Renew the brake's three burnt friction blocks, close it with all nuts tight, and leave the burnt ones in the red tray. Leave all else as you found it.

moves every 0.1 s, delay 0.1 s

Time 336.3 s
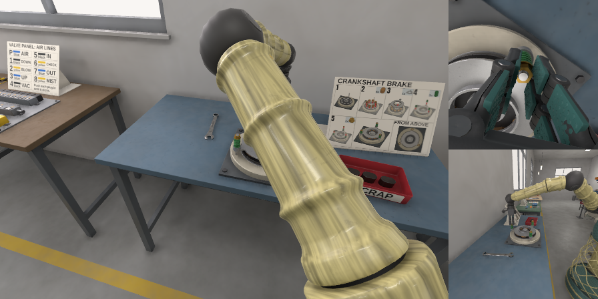C539 R552615462500600500600500496016e501525358

hold
hold
R499500499500501500516
hold
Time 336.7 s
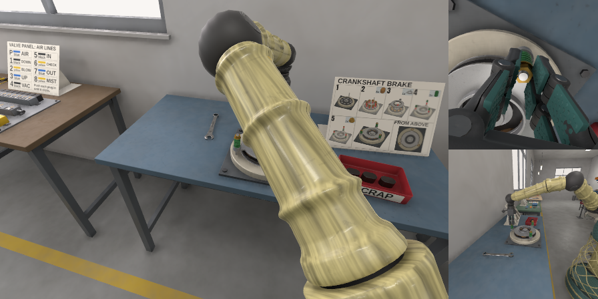C539 R552615462500600500599500490016e501525358

hold
hold
R500500500
hold
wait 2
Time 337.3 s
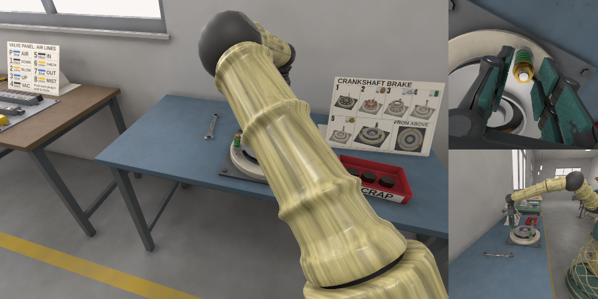C539 R552615462500600500599500489032e501525358

R500492500
R500483499
R500469498500498500500e499488494
R499459495500495500500e498483491
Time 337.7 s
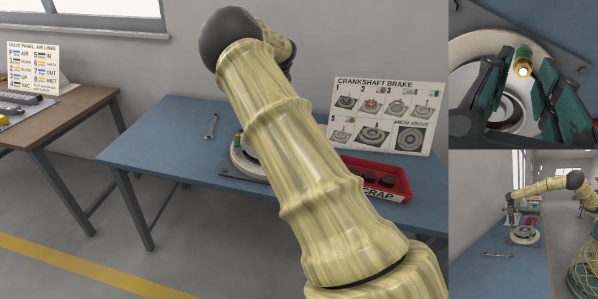C539 R552610461500600500599500489032e501524357

R499454489500487500500
R500456480500478500540
R500466471499467500540
R500478464499459500540
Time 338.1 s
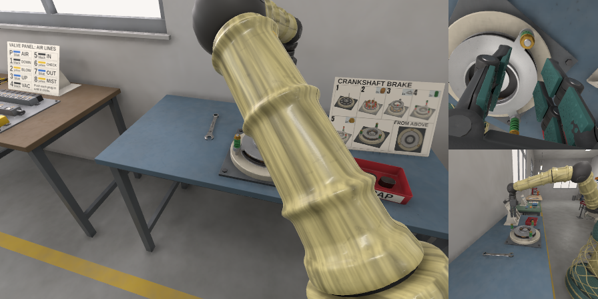C539 R552592455500600501599500514049e500513351

R499489462499455500519e496465471
R499495461499454500500e497467471
R499499462499456500500e502469472
R500500465499460500500e507469474
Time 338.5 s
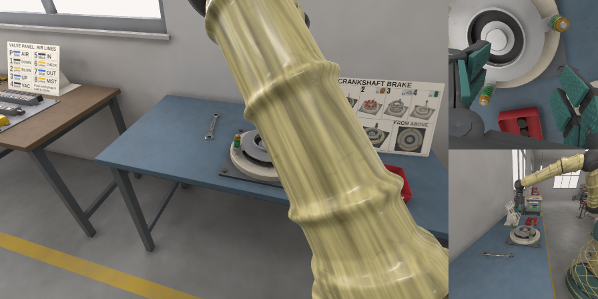C539 R552588439500600501569500573080e499498338

R500500474499470500500e514472480
R500500483499481500500e519476486
R500501492499491500500e514487493
hold
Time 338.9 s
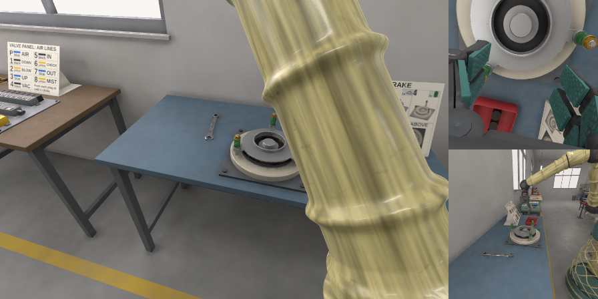C539 R552588429500600500536500593080e504485329

hold
hold
hold
hold
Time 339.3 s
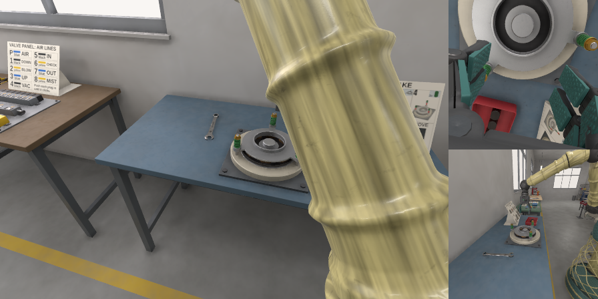C539 R552588429500600500535500594080e505484328

hold
hold
hold
hold
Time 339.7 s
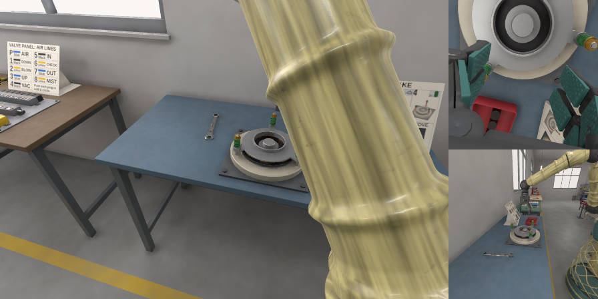C539 R552588429500600500535500594080e505484329

hold
hold
hold
hold
